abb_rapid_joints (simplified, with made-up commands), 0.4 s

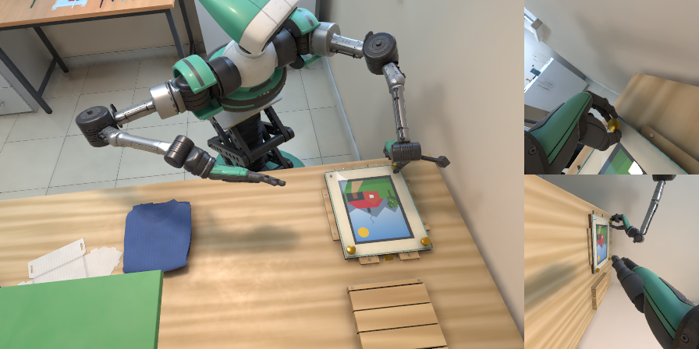R joints 110 103 -80 133 -75 41 110, 497 -293 190, 76 -12 -64, 17 99 1, 30, tips 55 104 74, 27 144 97, 5 153 102, -18 145 97, -40 123 85. L joints 119 19 -119 63 101 -111 161, 593 215 40, 0 1 -100, 57 -82 -1, 21, tips 16 -29 125, 24 -65 125, 6 -66 125, -10 -40 66, -21 -39 59. Torso joints 134. Base. Camera 877 -461 922, -49 28 -82, 58 82 -6
T_ROB_R: MoveAbsJ [109.6,103.2,-79.7,132.9,-74.7,41.2,110.3], v10, fine, tool0;
T_ROB_R: g_MoveTo 29.9;
T_ROB_R: Set_thumb [55.3,103.6,74.2];
T_ROB_R: Set_index [27.0,143.6,96.7];
T_ROB_R: Set_middle [4.6,153.5,102.2];
T_ROB_R: Set_ring [-17.6,145.0,97.5];
T_ROB_R: Set_little [-39.7,122.6,85.5];
T_ROB_L: MoveAbsJ [119.1,18.9,-118.9,62.5,101.2,-110.6,161.3], v10, fine, tool0;
T_ROB_L: g_MoveTo 21.5;
T_ROB_L: Set_thumb [15.6,-28.8,124.5];
T_ROB_L: Set_index [23.5,-64.9,125.0];
T_ROB_L: Set_middle [5.9,-65.6,124.8];
T_ROB_L: Set_ring [-9.7,-40.0,65.9];
T_ROB_L: Set_little [-21.4,-39.1,59.5];
Set_torso [134.3];
Set_base [0.0,0.0,0.0];

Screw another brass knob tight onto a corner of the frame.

T_ROB_R: MoveAbsJ [109.7,103.2,-79.5,132.9,-74.6,41.4,110.3], v10, fine, tool0;
T_ROB_R: g_MoveTo 30.0;
T_ROB_R: Set_thumb [54.9,103.9,74.3];
T_ROB_R: Set_index [27.1,143.7,96.7];
T_ROB_R: Set_middle [4.7,153.5,102.3];
T_ROB_R: Set_ring [-17.4,144.4,97.8];
T_ROB_R: Set_little [-39.9,123.4,84.6];
T_ROB_L: MoveAbsJ [127.4,28.2,-122.8,88.1,84.2,-96.3,136.0], v300, fine, tool0;
T_ROB_L: g_MoveTo 14.2;
T_ROB_L: Set_thumb [15.7,-37.4,122.2];
T_ROB_L: Set_index [23.5,-61.0,125.1];
T_ROB_L: Set_middle [5.8,-61.8,124.2];
T_ROB_L: Set_ring [-9.8,-40.2,65.5];
T_ROB_L: Set_little [-21.3,-39.2,58.9];
